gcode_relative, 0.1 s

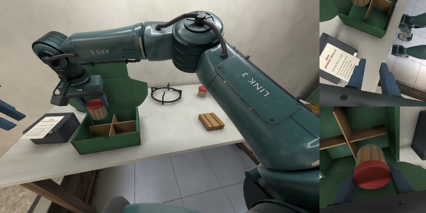R 513 91 139, 33 -5 -94, 14 99 0, 58. L 439 273 178, -1 -38 -92, -100 0 1, 28. Base. Head -19 36. Camera 112 -29 373, 77 -27 -58, -33 -94 0

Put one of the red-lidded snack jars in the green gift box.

T1 G91 G1 X1.1 Y0.7 Z-0.3 A0.1 B-0.2 C-0.1 S48.3
